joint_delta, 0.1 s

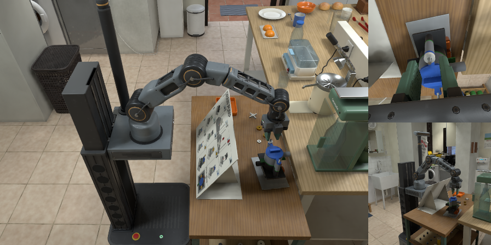R joints 11 43 71 0 66 -108, 615 -105 1065, 1 0 -100, 99 12 1, 30. Torso joints 585. Base. Camera 301 -969 1964, -4 72 -69, 100 2 -4

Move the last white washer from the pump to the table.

R500502503500494501500
